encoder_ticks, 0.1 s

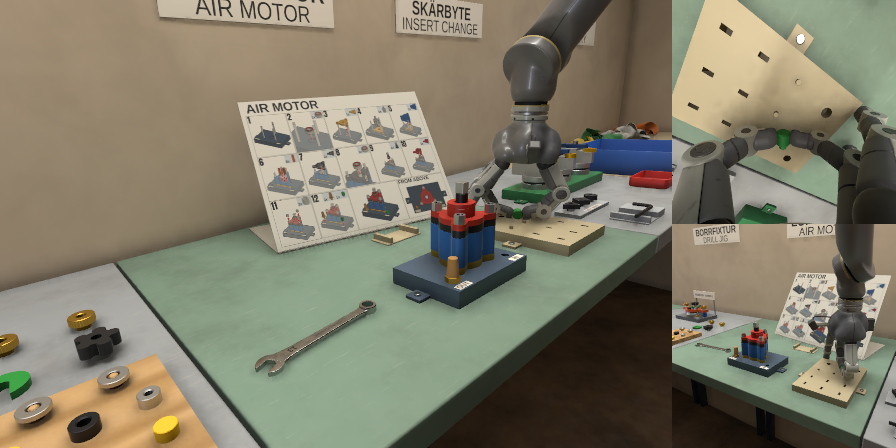R joints 60 68 35 96 -69 40 -34, 535 -294 22, 5 3 -100, 85 52 5, 12, tips 0 -20 157, 30 99 174, 0 16 159, -30 98 175. Torso joints 938. Base. Camera 160 424 250, 76 -58 -28, -62 -78 -7
2729,2820,2443,3137,1266,2502,1660,12,0,-20,157,30,99,174,0,16,159,-30,98,175,938,0,0,2048

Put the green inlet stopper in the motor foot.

2731,2816,2445,3140,1268,2504,1656,0,0,-16,156,30,95,176,0,9,156,-30,95,176,938,0,0,2048
